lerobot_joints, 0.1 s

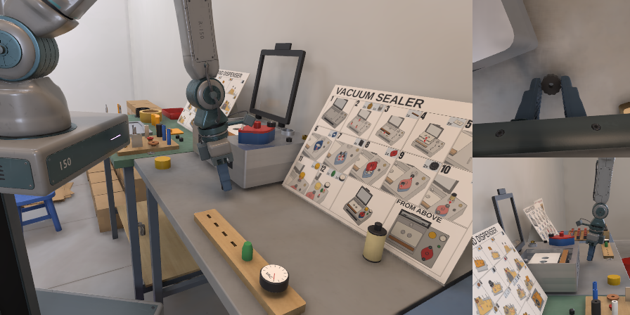R joints -15 41 -1 131 -20 -5 14, 459 108 32, 21 8 -97, 35 -94 0, 24. Torso joints 499. Camera 560 -583 337, -10 94 -32, 99 12 3
{"j1.pos": -14.9, "j2.pos": 41.0, "j3.pos": -0.6, "j4.pos": 131.0, "j5.pos": -20.0, "j6.pos": -5.3, "j7.pos": 14.4, "grip.pos": 21, "t1.pos": 499.2}

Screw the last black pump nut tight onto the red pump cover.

{"j1.pos": -11.6, "j2.pos": 33.2, "j3.pos": 4.1, "j4.pos": 131.7, "j5.pos": -20.3, "j6.pos": 2.3, "j7.pos": 14.4, "grip.pos": 0, "t1.pos": 499.3}
